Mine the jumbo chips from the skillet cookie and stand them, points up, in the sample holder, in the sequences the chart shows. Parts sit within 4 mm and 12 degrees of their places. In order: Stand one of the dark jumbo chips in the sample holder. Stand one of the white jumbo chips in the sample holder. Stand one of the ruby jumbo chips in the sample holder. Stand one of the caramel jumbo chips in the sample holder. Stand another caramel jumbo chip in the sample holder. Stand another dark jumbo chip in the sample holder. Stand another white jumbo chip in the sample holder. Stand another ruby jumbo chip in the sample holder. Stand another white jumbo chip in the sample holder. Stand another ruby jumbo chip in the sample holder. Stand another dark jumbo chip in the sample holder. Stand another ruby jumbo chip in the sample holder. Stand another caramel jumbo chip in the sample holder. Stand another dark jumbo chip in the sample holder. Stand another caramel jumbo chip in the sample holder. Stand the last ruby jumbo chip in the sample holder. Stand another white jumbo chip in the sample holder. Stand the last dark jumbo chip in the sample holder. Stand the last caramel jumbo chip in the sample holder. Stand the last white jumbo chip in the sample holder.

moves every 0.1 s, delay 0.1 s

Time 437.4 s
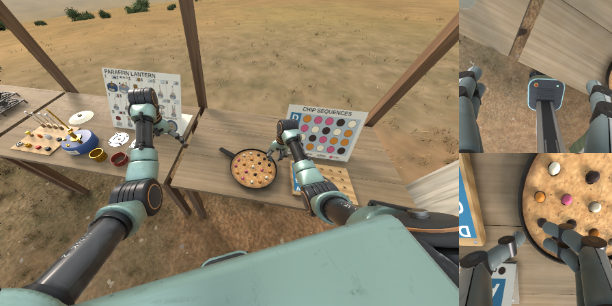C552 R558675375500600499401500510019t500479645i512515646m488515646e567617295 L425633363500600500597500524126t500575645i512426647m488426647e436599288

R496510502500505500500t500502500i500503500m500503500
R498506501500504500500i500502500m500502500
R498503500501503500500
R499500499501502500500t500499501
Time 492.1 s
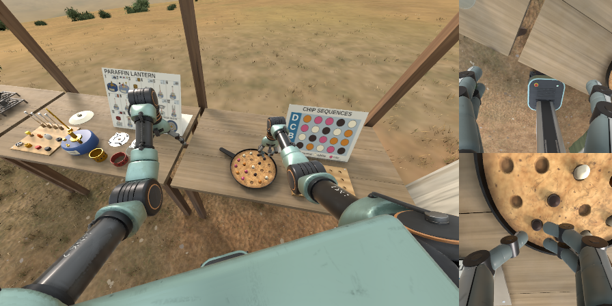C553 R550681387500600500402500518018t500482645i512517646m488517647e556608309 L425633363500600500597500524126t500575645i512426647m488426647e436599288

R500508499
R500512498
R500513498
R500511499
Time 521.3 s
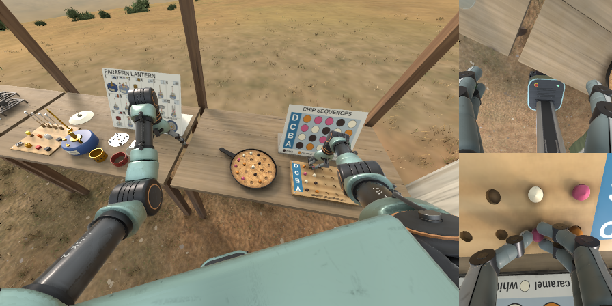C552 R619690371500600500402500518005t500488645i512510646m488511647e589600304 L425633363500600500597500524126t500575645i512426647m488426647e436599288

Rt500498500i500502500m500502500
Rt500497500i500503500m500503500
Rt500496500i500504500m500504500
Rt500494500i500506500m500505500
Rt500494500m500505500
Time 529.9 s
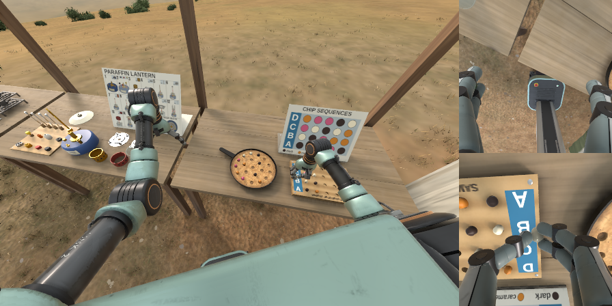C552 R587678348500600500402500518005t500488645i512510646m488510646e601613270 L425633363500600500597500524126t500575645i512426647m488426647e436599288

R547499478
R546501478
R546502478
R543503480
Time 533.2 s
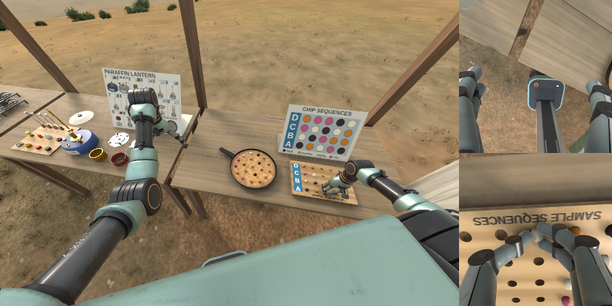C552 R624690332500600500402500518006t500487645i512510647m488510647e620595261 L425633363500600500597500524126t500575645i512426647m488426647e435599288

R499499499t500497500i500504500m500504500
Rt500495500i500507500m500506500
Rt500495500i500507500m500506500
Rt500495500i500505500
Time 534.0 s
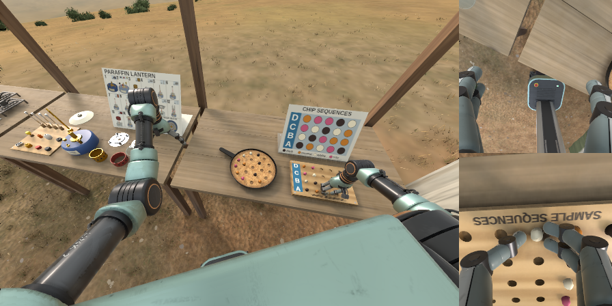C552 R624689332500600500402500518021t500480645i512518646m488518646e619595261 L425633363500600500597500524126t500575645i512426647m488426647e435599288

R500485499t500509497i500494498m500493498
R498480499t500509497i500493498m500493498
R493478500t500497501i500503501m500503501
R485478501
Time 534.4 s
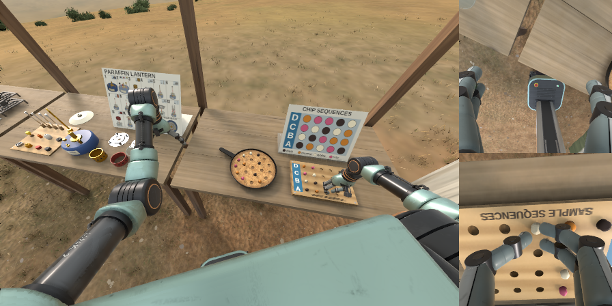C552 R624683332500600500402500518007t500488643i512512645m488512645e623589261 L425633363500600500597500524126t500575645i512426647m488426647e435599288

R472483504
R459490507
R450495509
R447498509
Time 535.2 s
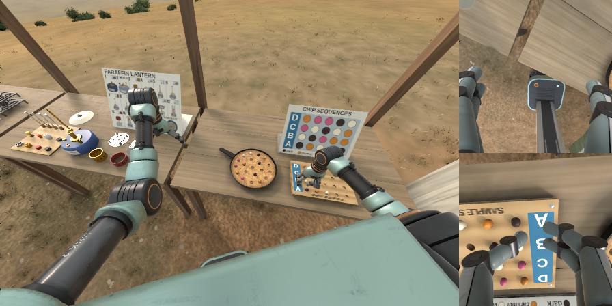C552 R588678339500600500402500518019t500481645i512517647m488517647e611606262 L425633363500600500597500524126t500575645i512426647m488426647e435599288

R444499509
R446499509
R445499510
R445499510
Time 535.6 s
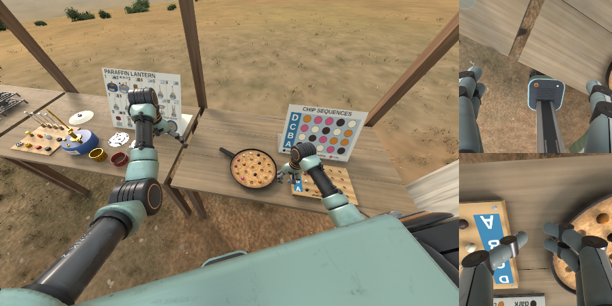C552 R565678344500600500402500518019t500481645i512517647m488517647e588622266 L425633363500600500597500524126t500575645i512426647m488426647e436599288

R444499509
R445499509
R446500509
R445502510
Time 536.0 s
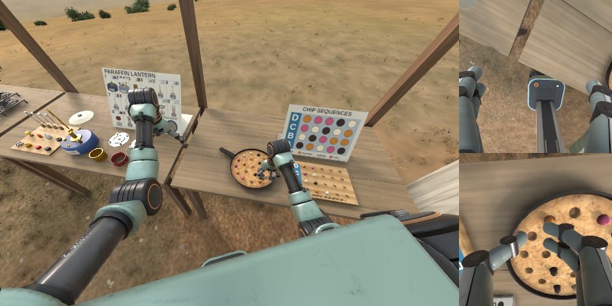C552 R541678349500600500402500518019t500481645i512517647m488517647e563629271 L425633363500600500597500524126t500575645i512426647m488426647e436599288

R449504509
R453505508
R463504506
R475502504
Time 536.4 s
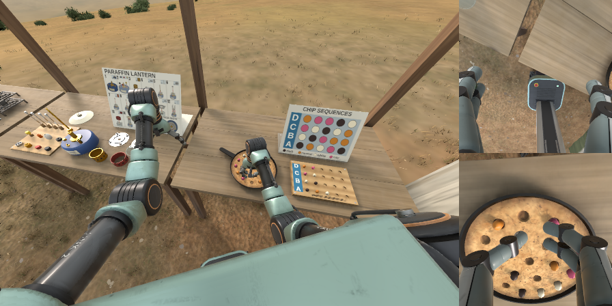C552 R520680353500600500402500518019t500481645i512517647m488517647e542628275 L425633363500600500597500524126t500575645i512426647m488426647e436599288

R487501501
R496500500
hold
hold
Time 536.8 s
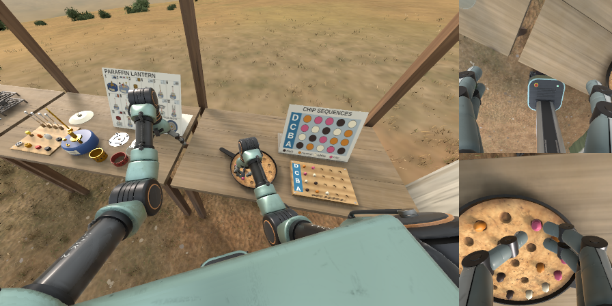C552 R515681354500600500402500518019t500481645i512517647m488517647e536627276 L425633363500600500597500524126t500575645i512426647m488426647e436599288

hold
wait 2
R501500500
hold
hold
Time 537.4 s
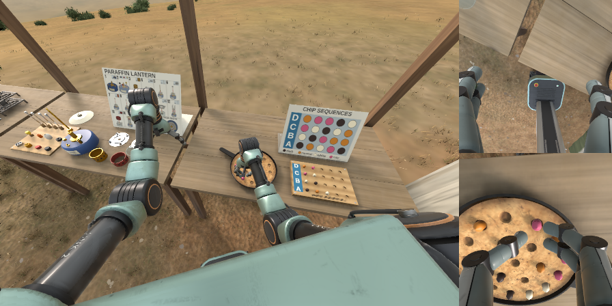C552 R516681354500600500402500518019t500481645i512517647m488517647e536627277 L425633363500600500597500524126t500575645i512426647m488426647e436599288

R501499499
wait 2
R500504498
R500509498
R500512499
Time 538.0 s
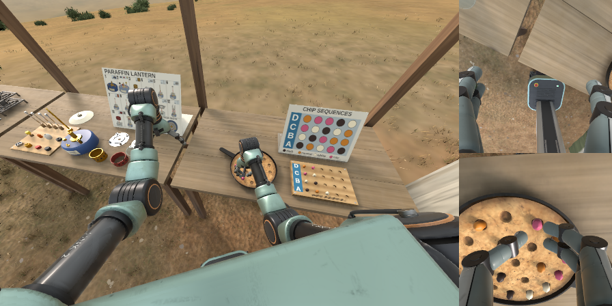C552 R516682354500600500402500518019t500481645i512517647m488517647e537627277 L425633363500600500597500524126t500575645i512426647m488426647e436599288

R500513500
R500512499
R500510499
R501507499
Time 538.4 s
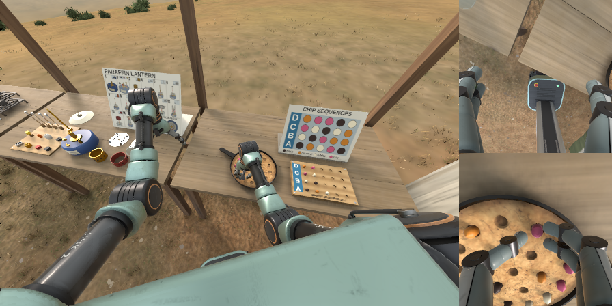C552 R516687354500600500402500518019t500481645i512517647m488517647e537627277 L425633363500600500597500524126t500575645i512426647m488426647e436599288

R501504499
hold
hold
Rt500503500i500496500m500496500
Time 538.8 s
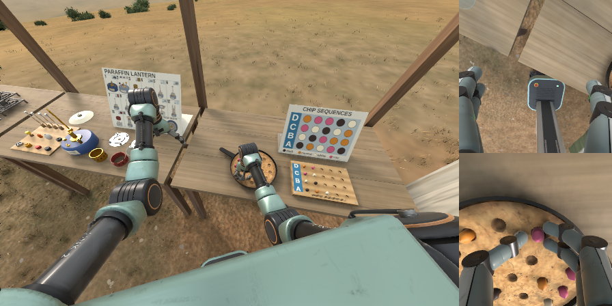C552 R516690354500600500402500518019t500481645i512517647m488517647e537627277 L425633363500600500597500524126t500575645i512426647m488426647e436599288

Rt500504500i500495500m500495500
Ri500495500m500495500
Rt500504500i500495500m500495500
R500500499t500504500i500495500m500499500
Rt500504501i500495500m500501500
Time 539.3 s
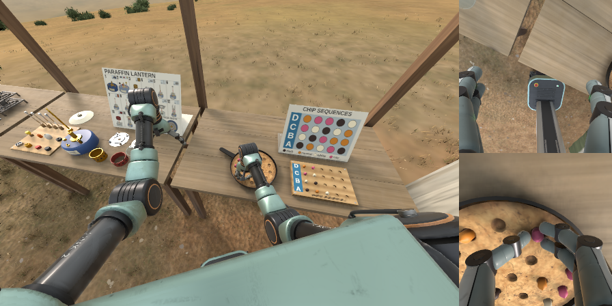C552 R516690354500600500402500518010t500485645i512512647m488513647e537627277 L425633363500600500597500524126t500575645i512426647m488426647e436599288

Rt500501500i500499500m500499500
Rt500503498i500497498m500494498
Rt500507496i500494497m500492497
Rt500509496i500492497m500492497
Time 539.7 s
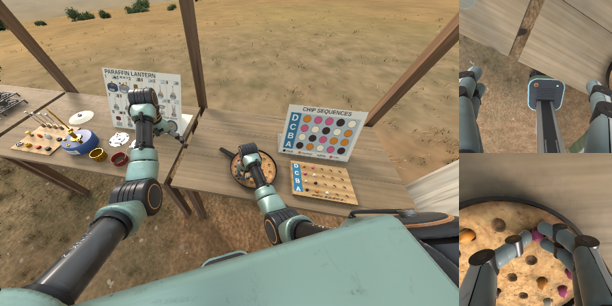C552 R516690354500600500402500518008t500487646i512511647m488512647e537627277 L425633363500600500597500524126t500575645i512426647m488426647e436599288

Rm500494498
hold
hold
R500498499
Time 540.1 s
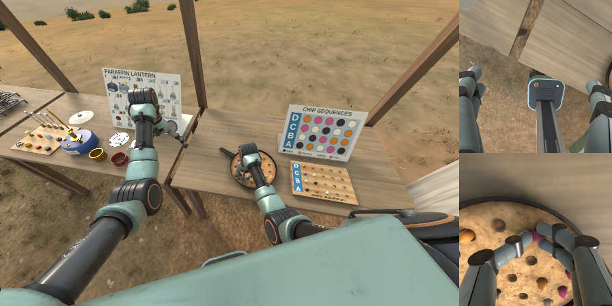C552 R516690354500600500402500518005t500488645i512510646m488510646e537627277 L425633363500600500597500524126t500575645i512426647m488426647e436599288

R500496499
R500495499
R500494499
R500492499
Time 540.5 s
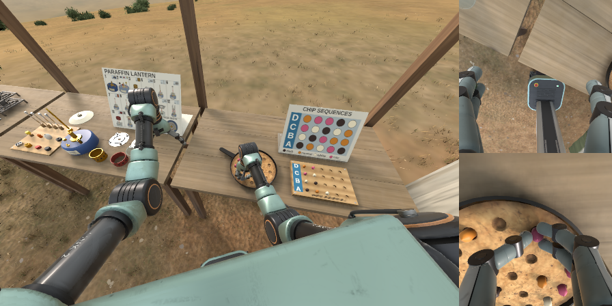C552 R516689354500600500402500518005t500488645i512510646m488511646e537627277 L425633363500600500597500524126t500575645i512426647m488426647e436599288

R501489499
R507484498
R515481497
R529481497
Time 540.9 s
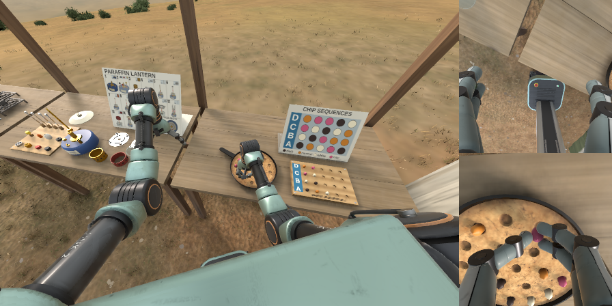C552 R518683353500600500402500518005t500488645i512510646m488511646e538627276 L425633363500600500597500524126t500575645i512426647m488426647e436599288

R542484496
R553489495
R555495495
R557498494
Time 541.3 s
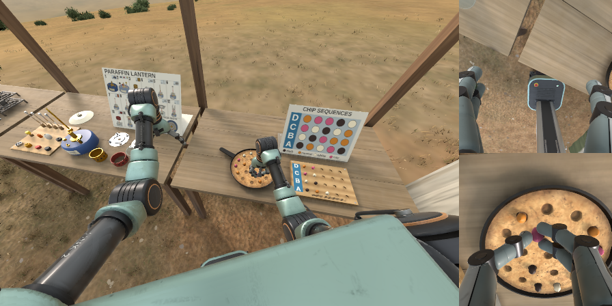C552 R536678352500600500402500518005t500488645i512510646m488511646e551629275 L425633363500600500597500524126t500575645i512426647m488426647e436599288

R557499494
R558499494
R557499494
R557499494
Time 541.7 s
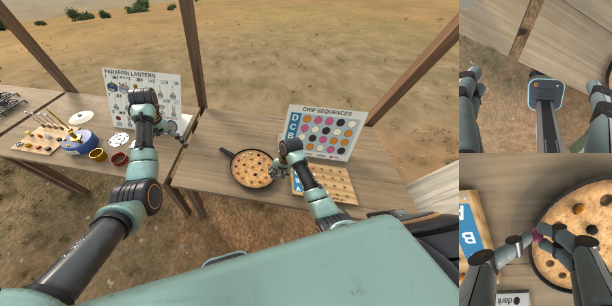C552 R560678350500600500402500518005t500488645i512510646m488511646e575626272 L425633363500600500597500524126t500575645i512426647m488426647e436599288

R556499494
R556499494
R557499494
R557499494
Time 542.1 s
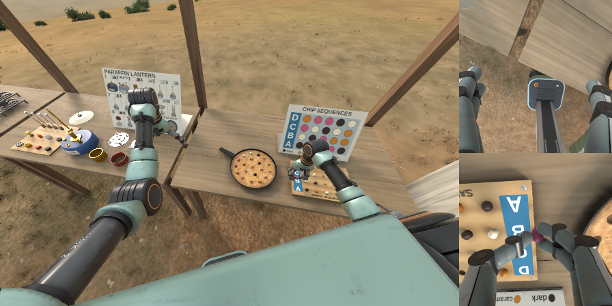C552 R585678348500600500402500518005t500488645i512510646m488511646e597616270 L425633363500600500597500524126t500575645i512426647m488426647e436599288

R556499494
R555501494
R556502494
R551503494
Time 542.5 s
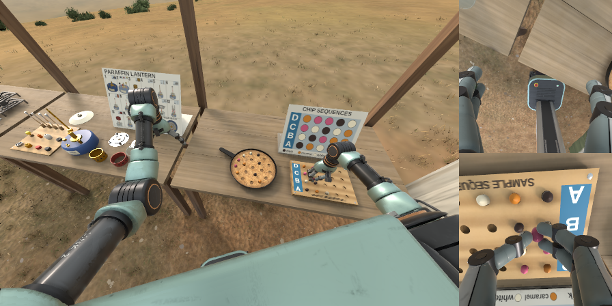C552 R609679346500600500402500518005t500488645i512510646m488511646e612603268 L425633363500600500597500524126t500575645i512426647m488426647e435599288

R546504494
R532503496
R518502497
R507500498
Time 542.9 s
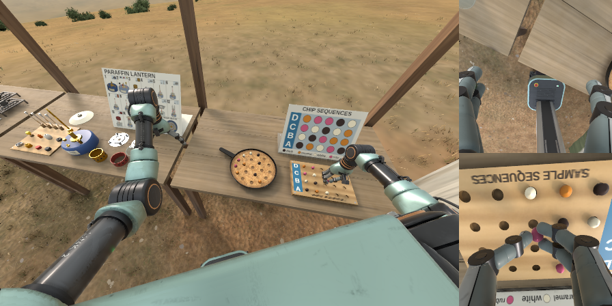C552 R626681345499600500402499518005t500488645i512510646m488511646e616597269 L425633363500600500597500524126t500575645i512426647m488426647e435599288

hold
hold
hold
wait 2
R498498498
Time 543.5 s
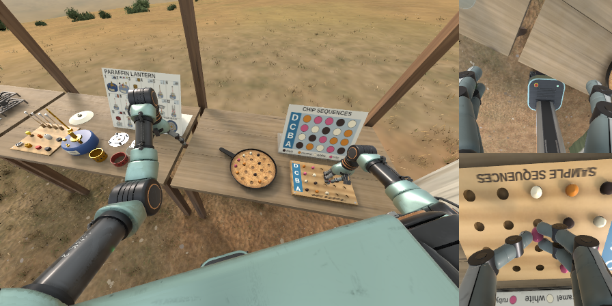C552 R627681345500600500402500518005t500488645i512510646m488511646e616597269 L425633363500600500597500524126t500575645i512426647m488426647e435599288

hold
hold
hold
R499503499
R499508499
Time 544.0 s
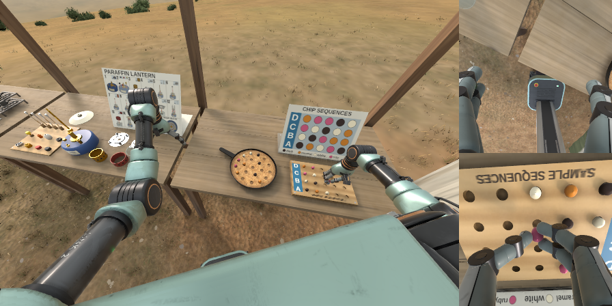C552 R627681344500600500402500518005t500488645i512510646m488511646e617597269 L425633363500600500597500524126t500575645i512426647m488426647e435599288

R499512499
R499513498
R499511499
R499509498
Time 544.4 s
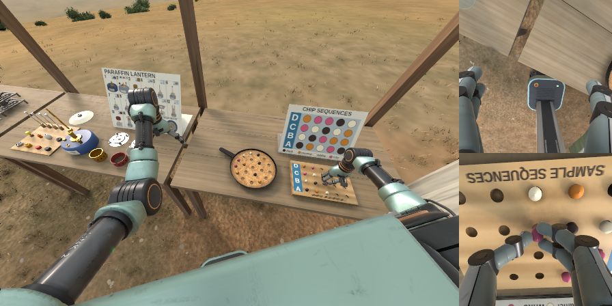C552 R627687344500600500402500518005t500488645i512510646m488511646e613600270 L425633363500600500597500524126t500575645i512426647m488426647e435599288

R499506499
R499503499
R500500499
hold
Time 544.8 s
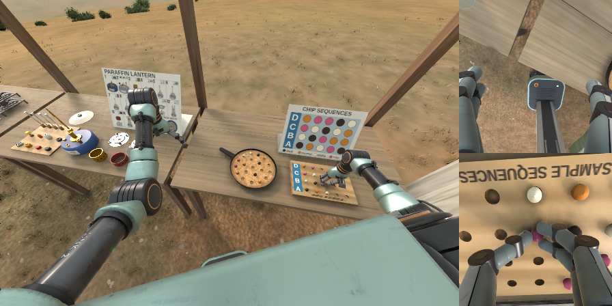C552 R627689345500600500402500518005t500488645i512510646m488511646e611603271 L425633363500600500597500524126t500575645i512426647m488426647e435599288

hold
Rt500506498i500494498m500496499
Rt500502499i500498499m500499499
Rt500499500i500501500m500501500
Rt500498500i500502500m500502500
Rt500497500i500504500m500503500
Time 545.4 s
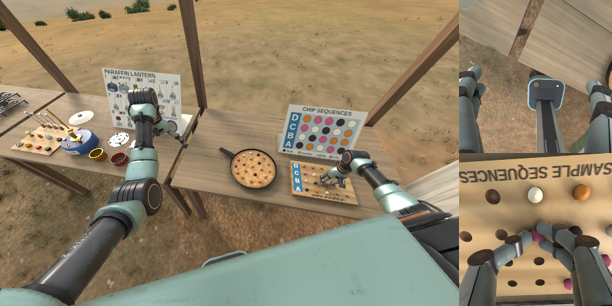C552 R627690345500600500402500518007t500487645i512510646m488511646e611603271 L425633363500600500597500524126t500575645i512426647m488426647e435599288

Rt500496500i500505500m500504500
Rm500504500
Ri500502500
R499498499
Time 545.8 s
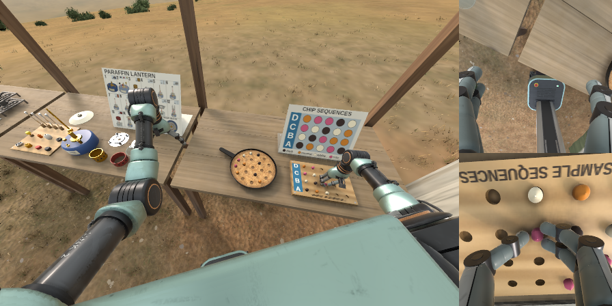C552 R627690344500600500402500518015t500483645i512514646m488515646e611603271 L425633363500600500597500524126t500575645i512426647m488426647e435599288

R499494499
R499488499i500502500
R499482498m500501500
R497478499i500502500
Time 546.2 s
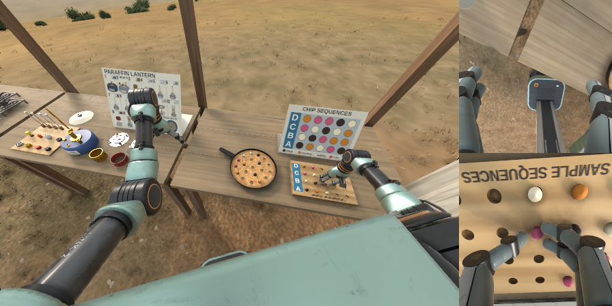C552 R627688344500600500402500518017t500482645i512515646m488517646e612601270 L425633363500600500597500524126t500575645i512426647m488426647e435599288

R490477500
R480481502
R467487504
R456493506t500499500
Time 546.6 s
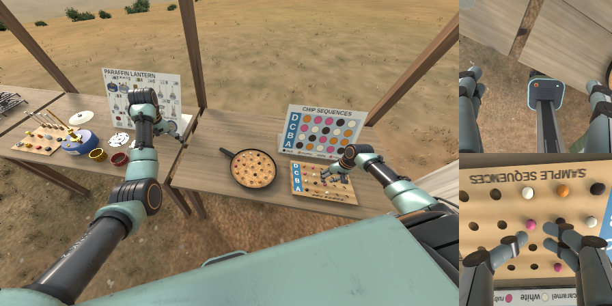C552 R622679345500600500402500518018t500482645i512517646m488517646e616597269 L425633363500600500597500524126t500575645i512426647m488426647e435599288

R450497507
R446498508
R447498508
R446499508
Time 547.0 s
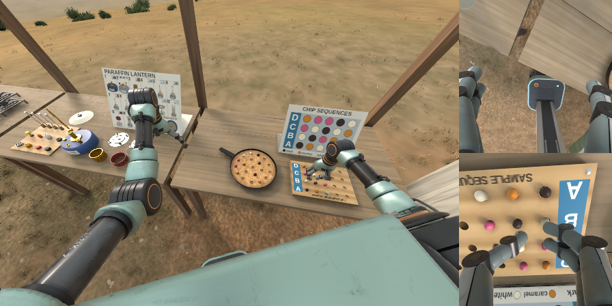C552 R603678348500600500402500518019t500481645i512517646m488517646e609605270 L425633363500600500597500524126t500575645i512426647m488426647e435599288

R447499507
R447499507
R447499508
R447498508
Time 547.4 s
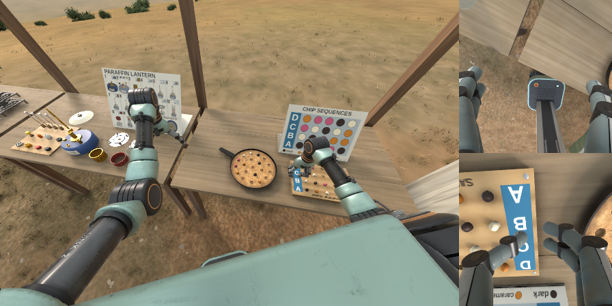C552 R580678352500600500402500518019t500481645i512517646m488517646e594617273 L425633363500600500597500524126t500575645i512426647m488426647e435599288

R446499508
R448500507
R448501507
R448502507
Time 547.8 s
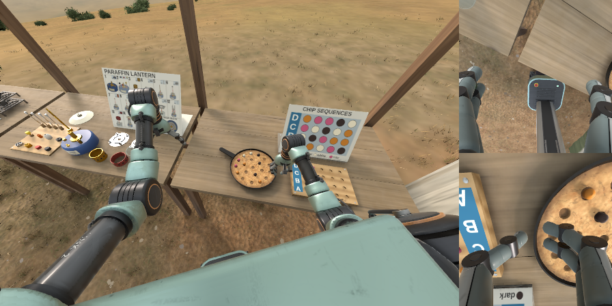C552 R558678356500600500402500518019t500481645i512517646m488517646e574625278 L425633363500600500597500524126t500575645i512426647m488426647e436599288

R453504507
R459504506
R470503504
R483502502
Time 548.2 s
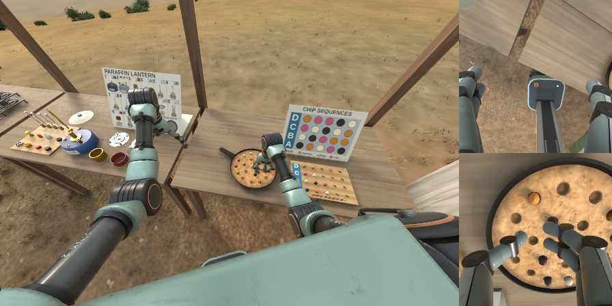C552 R538680359500600500402500518019t500481645i512517646m488517646e555626281 L425633363500600500597500524126t500575645i512426647m488426647e436599288

R492501500
hold
hold
hold
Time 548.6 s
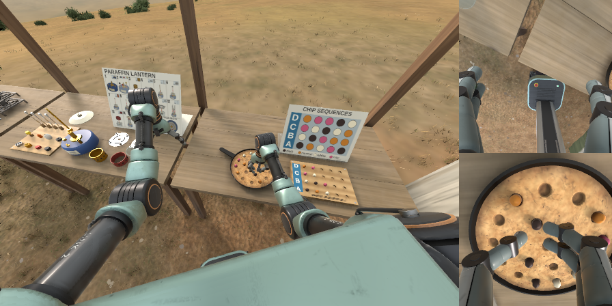C552 R533681360500600500402500518019t500481645i512517646m488517646e551626282 L425633363500600500597500524126t500575645i512426647m488426647e436599288

hold
hold
R501499499
hold
R501500499
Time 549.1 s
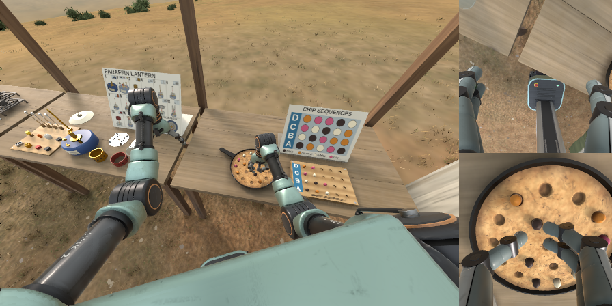C552 R534681360500600500402500518019t500481645i512517646m488517646e551626282 L425633363500600500597500524126t500575645i512426647m488426647e436599288

hold
hold
hold
R500503499
R499508499
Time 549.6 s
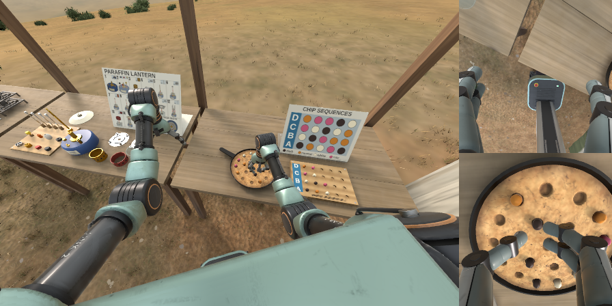C552 R534681360500600500402500518019t500481645i512517646m488517646e551626282 L425633363500600500597500524126t500575645i512426647m488426647e436599288

R499512499
R499513499
R500512499
R500509498
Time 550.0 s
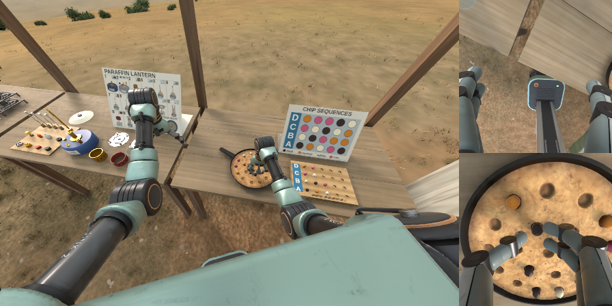C552 R533687360500600500402500518019t500481645i512517646m488517646e551626282 L425633363500600500597500524126t500575645i512426647m488426647e436599288

R500506498
R499504499
R499502499
R500500499
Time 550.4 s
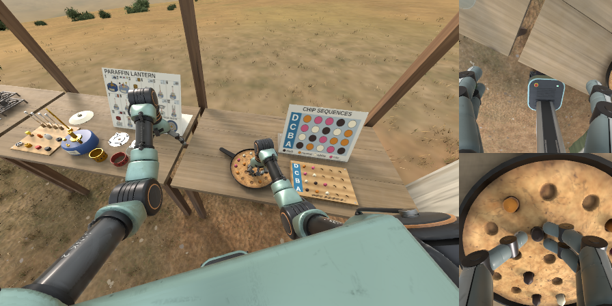C552 R533690360500600500402500518019t500481645i512517646m488517646e550626282 L425633363500600500597500524126t500575645i512426647m488426647e436599288

hold
Rt500503500i500496500m500496500
Rt500504500i500495500m500495500
R500499499t500504500
Rt500504500i500495500m500495500
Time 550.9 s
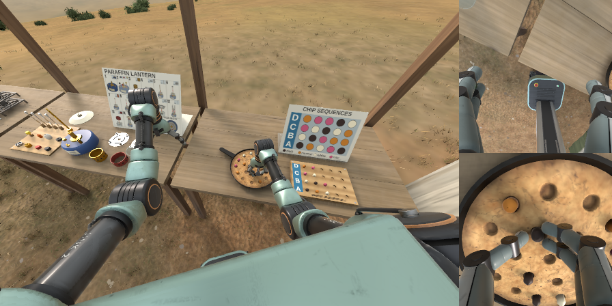C552 R533690360500600500402500518014t500483645i512515647m488515647e550626282 L425633363500600500597500524126t500575645i512426647m488426647e436599288

Rt500504500i500495500m500495500
Rt500504500i500495500m500499500
Rt500501499i500499499m500498499
Rt500505498i500497498m500496498
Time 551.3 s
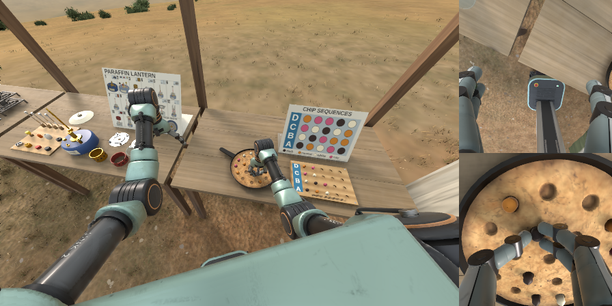C552 R533690360500600500402500518008t500487646i512511647m488512647e550626282 L425633363500600500597500524126t500575645i512426647m488426647e436599288

Rt500508496i500494497m500492497
Rt500509496i500493497
hold
hold
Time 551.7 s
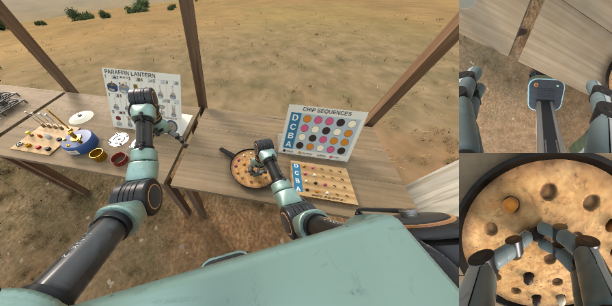C552 R533690360500600500402500518005t500488645i512510646m488510646e550626282 L425633363500600500597500524126t500575645i512426647m488426647e436599288

R500497499
R500496499
R500495499
R500494499
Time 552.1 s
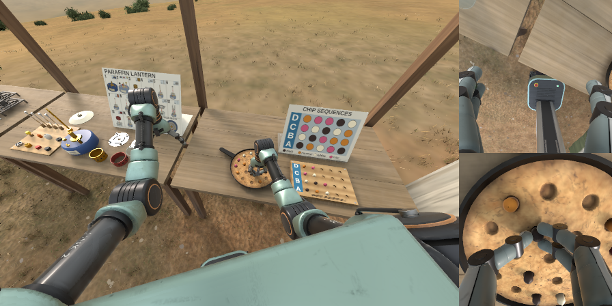C552 R533689360500600500402500518005t500488644i512510646m488510646e550626282 L425633363500600500597500524126t500575645i512426647m488426647e436599288

R500492499
R501489499
R506485499
R514481498
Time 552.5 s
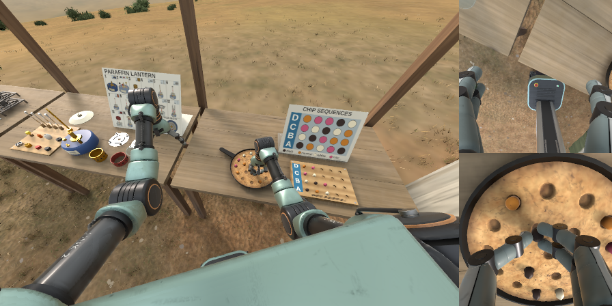C552 R534686360500600500402500518005t500488644i512510646m488510646e551626282 L425633363500600500597500524126t500575645i512426647m488426647e436599288

R528481498
R540484497
R550490497
R554494497
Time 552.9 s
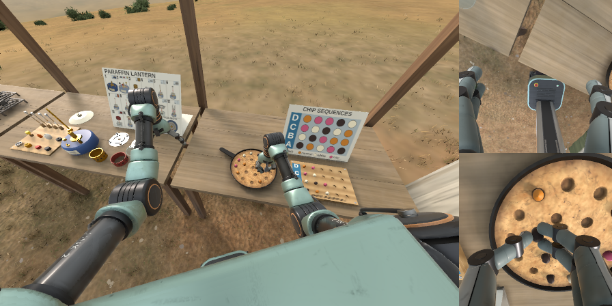C552 R545679360500600500402500518005t500488644i512510646m488510646e561626281 L425633363500600500597500524126t500575645i512426647m488426647e436599288

R554497497
R555499497
R555500497
R554498497
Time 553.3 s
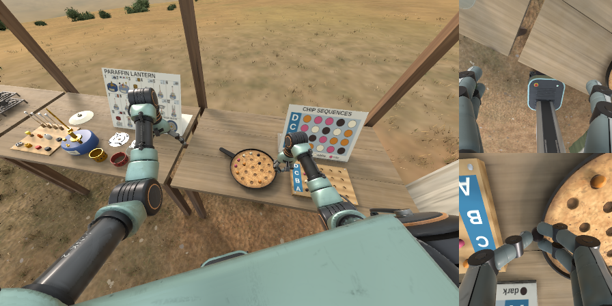C552 R568678359500600500402500518005t500488644i512510646m488510646e580622280 L425633363500600500597500524126t500575645i512426647m488426647e436599288

R556498496
R554499497
R554500497
R554499497
